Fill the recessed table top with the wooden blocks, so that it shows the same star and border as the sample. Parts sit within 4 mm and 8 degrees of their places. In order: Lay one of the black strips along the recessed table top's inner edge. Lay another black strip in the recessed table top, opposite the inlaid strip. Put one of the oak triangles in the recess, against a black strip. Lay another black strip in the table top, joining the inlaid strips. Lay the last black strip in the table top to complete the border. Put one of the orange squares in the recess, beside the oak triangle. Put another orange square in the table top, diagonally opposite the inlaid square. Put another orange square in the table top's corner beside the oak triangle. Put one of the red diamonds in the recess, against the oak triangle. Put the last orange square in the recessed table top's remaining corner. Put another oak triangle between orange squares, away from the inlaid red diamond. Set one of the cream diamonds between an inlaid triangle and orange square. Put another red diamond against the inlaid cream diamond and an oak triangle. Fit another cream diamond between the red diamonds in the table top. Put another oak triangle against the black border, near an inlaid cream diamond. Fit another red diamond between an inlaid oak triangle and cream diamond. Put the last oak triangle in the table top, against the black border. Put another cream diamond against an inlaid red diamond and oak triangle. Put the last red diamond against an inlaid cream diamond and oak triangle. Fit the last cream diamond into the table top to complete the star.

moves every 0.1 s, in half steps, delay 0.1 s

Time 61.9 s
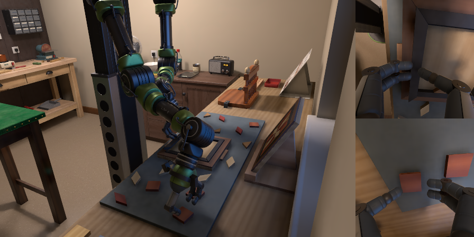C523 R498636395500600501565499576044t500469629i512530631m488530630e459558476 L491633501500600500589500454010t500514629i512488631m488487631e481571595

hold
Lt500496497i500503498m500502500
R498498504
hold
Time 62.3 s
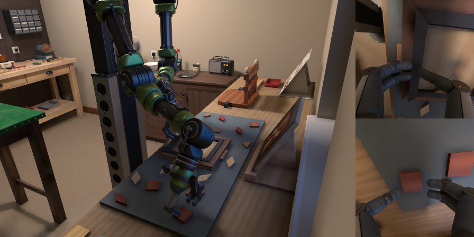C523 R498637395501600500566499575044t500469629i512530631m488530630e460558475 L491633501500600500589500454010t500514629i512487631m488487631e481571595

hold
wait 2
R500496504
hold
hold
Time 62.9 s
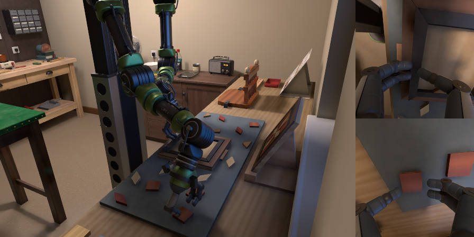C523 R498637395501600500566499575044t500469629i512530631m488530630e460558475 L491633501500600500589500454010t500514628i512487631m488487631e481571595

hold
R497498503 L503500503503502499500
R495500502499502502500 L505502504505502498500
L505506504508502497500
R496498500 L501510503509500495500
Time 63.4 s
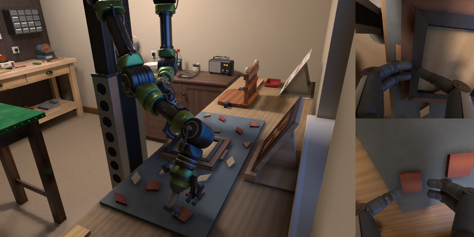C523 R498637395500600500566500575044t500469629i512530631m488530630e459558475 L492634501500600501588500453010t500514628i512487631m488487631e481571595

L496510498
R497498501 L494506493
R497502501 L494504493497502501500
R496506500 L496506498495502502500
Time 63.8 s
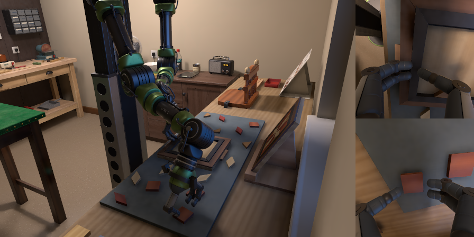C523 R498637395500600500566500575044t500469629i512530631m488530630e460558475 L492635501502600505588500453010t500514628i512487631m488487632e481570592

R495512502 L497508501492500503500
R495516502 L497508501492500503500
R497516503 L499506502
R499512502 L498504504497500503500
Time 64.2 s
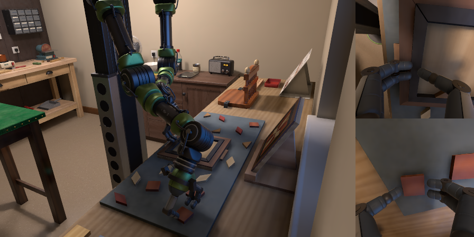C523 R497639395500600500566500575044t500469629i512530631m488530630e460557475 L492637500501600501588500453010t500514628i512487631m488487631e481571593

R499508502
Rt500504500i500496500m500496500 L498502506t500497499i500503498
Rt500505500i500495500m500495500 Lt500499500i500501500m500501500
Ri500495500 Lt500501500i500499500m500499500
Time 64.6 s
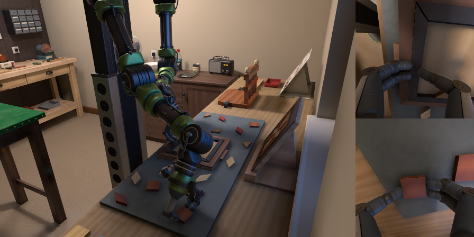C523 R497641395500600500566500575041t500470629i512529631m488529630e460557474 L491637500500600500588501453010t500514628i512487631m488487631e481571594

Rt500501500i500499500m500500501 L498500506t500502500i500498500m500497500
Rt500502499i500499499m500499500
Rt500503499i500498499m500498499 Li500498500m500498500
hold
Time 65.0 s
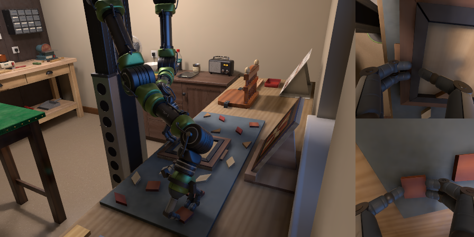C523 R497641395500600500566500575038t500472629i512527631m488527631e460557474 L491637500500600501588501453013t500515628i512486631m488485631e481571594

Rt500503499i500497499m500497499 Lt500501500
Rt500503499
hold
R498498504
R499496502t500502500 L499496502
R499492502 L499492502
R499480502 L499482502i500499500m500499500
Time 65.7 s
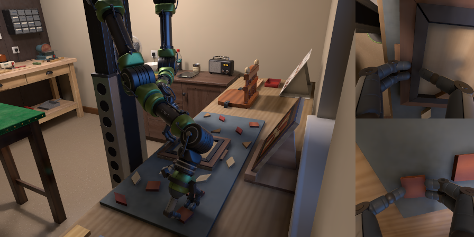C523 R497641395500600500566500575034t500475628i512526630m488526630e460557474 L491637501500600501588501453015t500517628i512485631m488485632e481571594

R499468506i500497500 L501472503498498499500t500500501
R499452517t500503499m500498500 L511466509m500500499
R498444536500498500500 L528468516498496499500t500504501i500496500m500495499
R496448566500494500500 L561478531500494500500t500513500i500487499m500487499
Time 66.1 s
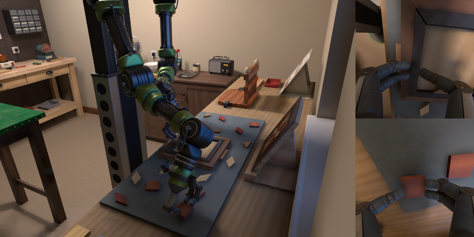C523 R497636396500600500566500575034t500475629i512525631m488525630e459558476 L492633501500600500589500454016t500517629i512484631m488484631e481571595

R495460598500492500500i500497499m500497499 L590488543500492500500t500514501i500486500m500486500
R495476622500490500500 L615496556500490500500t500511500
R495488637500490500500 L626498561500488500500i500495500
R495496644502490501500 L632500563501488498500
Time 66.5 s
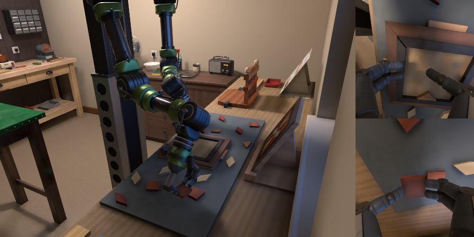C523 R497629411500600499563501578034t500475629i512525631m488525631e452566488 L507631508499600500591501458042t500530629i512471631m488471631e483572600

R494498645502490501500 L634500564501486498500
R492498645502488501500 L635500565501486498500
R492500645500488500500 L635498565499486497500
R493500643500490500500 L636498563499488497500
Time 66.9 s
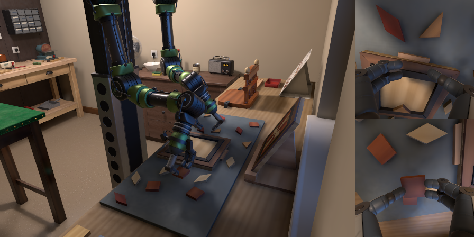C523 R496629435500600499558501581034t500475629i512525631m488525631e442571504 L530631518499600501594501465044t500532629i512470631m488470631e485572605

R493500643502490501500 L635498565499488497500
R493500643503490499500 L636498563501488498500
R493500643503488499500 L636498563501486498500
R494502637503490499500 L636498563501486498500
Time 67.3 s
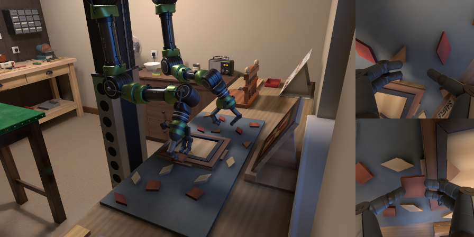C523 R495629459500600499553501585034t500475629i512525631m488525631e431573515 L553631528499600500596501472044t500532629i512470631m488470631e487572605

R493504628502490501500 L634498564501488498500
R495510607502492501500 L626500561501488498500
R496516585 L620504556501488498500
R496520559503496499500 L601512548499490497500
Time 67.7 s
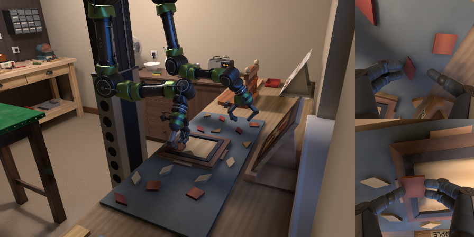C523 R494630479500600499548501588034t500475629i512525631m488525631e421572518 L575631538499600500598501479044t500532629i512470631m488470631e494571601

R499520539 L579518538499492497500
R499514523 L554520527
R499510513500498500500 L534520517501496498500
R498504506 L518516510
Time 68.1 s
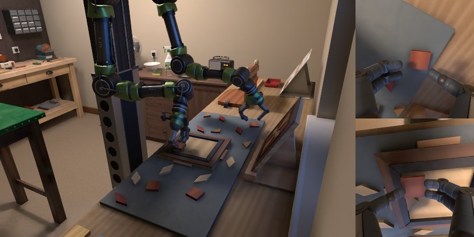C523 R494633485500600500547500588034t500475629i512525631m488525631e418572518 L588634544499600500599501483044t500532629i512470631m488470631e501570598

L508510506
hold
hold
hold
hold
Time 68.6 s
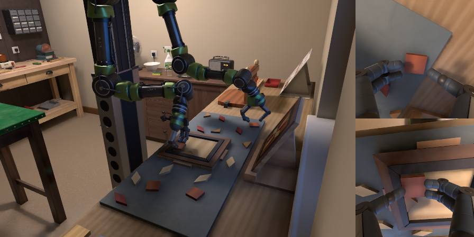C523 R494634486500600500546500589034t500475629i512525631m488525631e418572518 L590636545500600500599500484044t500532629i512470631m488470631e503569598

hold
R498500499
L496498498
hold
hold
R497500501
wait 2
R496498500501502498500t500506498i500495498m500496499 L498506504500504500500
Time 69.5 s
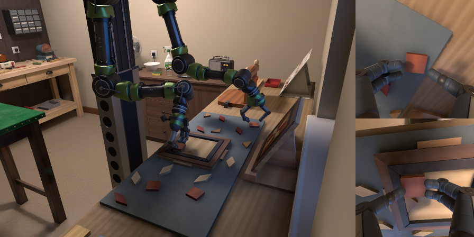C523 R494634485500600500546500589034t500475629i512525631m488525631e418572518 L590636545500600500599500484044t500532629i512470631m488470631e503569598

Rt500507497 L498512504500506500500
R496500500 L498512504
R497502501m500495499 L498508504
R497506501 L499508502498502499500
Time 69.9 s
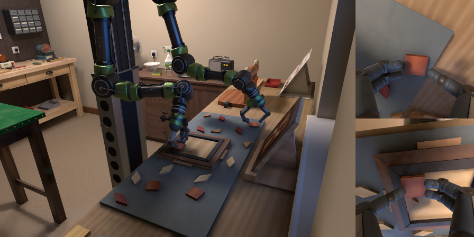C523 R494634485500600500547500588034t500475629i512525631m488526631e418572518 L590638545500600500598500482044t500532629i512470631m488470631e503569598

R497510501 L499512502
R494512499 L499516502500502500500
R493512497 L497514501
R493508497 L499510502
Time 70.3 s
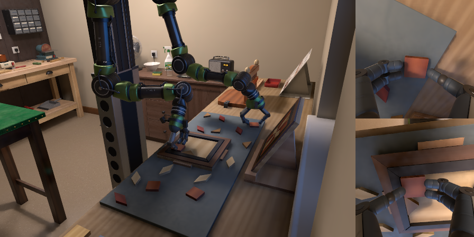C523 R494635485500600500547500588034t500475629i512525631m488525631e417572518 L590640545500600500598500481044t500532629i512470631m488470631e503569598

R496506498t500505498i500496499m500496499 L497506501t500496500i500504500m500504500
Rt500502500i500499500m500499500 Lt500495500i500505500m500505500
Rt500499500i500501500m500501500 L497500501i500505500m500505500
R497500501t500497500i500502500m500502500 Lt500499500i500501500m500501500
